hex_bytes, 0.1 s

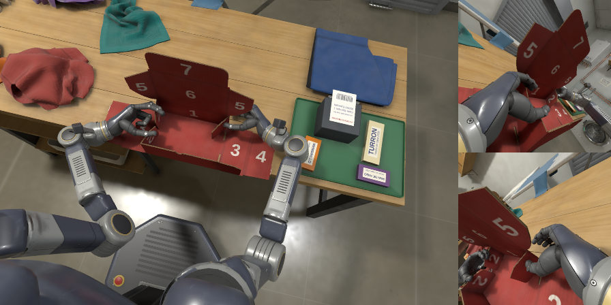R 33 775 382, -95 31 6, 10 10 99, 45, tips 15 21 124, 20 78 125, 4 85 125, -12 86 121, -27 87 109. L -183 756 344, 96 15 -25, -27 17 -95, 51, tips 29 -19 124, 24 -85 125, 10 -86 125, -10 -41 64, -21 -40 58. Base. Camera 1610, 4 95 32, 100 -5 0

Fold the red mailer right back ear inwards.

8047EF8207D581B7EE87C7EE6E082A80688481580081281080080080080181D8028008008008008008005D3800800800800800800800800800800800800800800800800800800
